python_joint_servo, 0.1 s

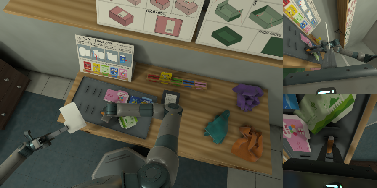R joints 42 33 -76 114 -139 74 -158, 498 -58 31, 21 27 -94, -80 60 0, 22. L joints 6 58 -46 106 -12 46 123, 428 161 196, 22 -97 11, -34 3 94, 0. Torso joints 821. Base. Camera 179 -219 1131, 34 -10 -93, -26 -96 1
right.servo_j([0.734, 0.578, -1.320, 1.985, -2.426, 1.291, -2.752])
right.gripper.move(0.022)
left.servo_j([0.110, 1.007, -0.797, 1.848, -0.213, 0.799, 2.154])
left.gripper.move(0.000)
torso.move(0.821)
base.move(0.000, 0.000, 0.000)

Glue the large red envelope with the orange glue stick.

right.servo_j([0.740, 0.583, -1.312, 1.998, -2.415, 1.301, -2.741])
right.gripper.move(0.000)
